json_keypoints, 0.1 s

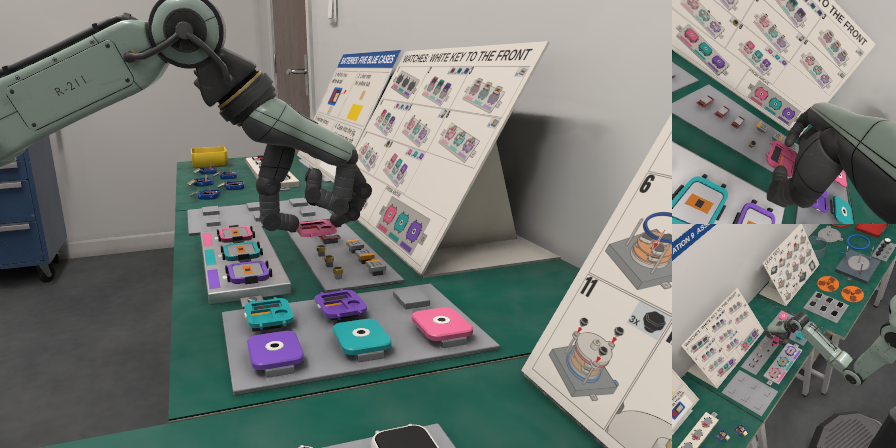R 606 160 856, 1 0 -100, 94 34 1, 23, tips 22 27 129, 23 84 131, 8 54 76, -14 52 68. Camera 709 -461 1050, -12 95 -28, 99 12 -3
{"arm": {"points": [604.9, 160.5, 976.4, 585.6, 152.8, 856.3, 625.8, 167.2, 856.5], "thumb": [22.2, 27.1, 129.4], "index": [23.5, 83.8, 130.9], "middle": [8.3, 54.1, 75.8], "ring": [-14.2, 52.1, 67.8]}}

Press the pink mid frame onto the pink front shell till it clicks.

{"arm": {"points": [562.9, 193.1, 975.3, 549.8, 188.2, 855.3, 575.7, 197.8, 855.3], "thumb": [23.4, 43.7, 123.3], "index": [24.8, 69.6, 124.8], "middle": [8.4, 53.3, 76.3], "ring": [-14.2, 52.3, 67.8]}}
